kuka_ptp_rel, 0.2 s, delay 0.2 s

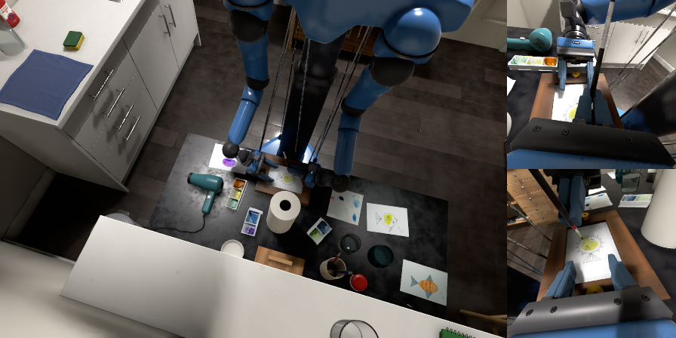R joints 0 -22 95 61 -85 73, 257 -22 38, -7 87 -49, 100 8 0, 60. L joints 10 -25 105 60 -102 72, 231 50 93, -14 -89 -44, -99 15 0, 8. Torso joints 713. Base. Camera 773 73 1244, -38 -14 -91, -38 93 2

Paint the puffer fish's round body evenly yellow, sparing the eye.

L: PTP_REL {A1 -2.93, A2 -0.28, A3 0.14, A4 0.71, A5 2.59, A6 1.29}
L: GRIP(0.0)
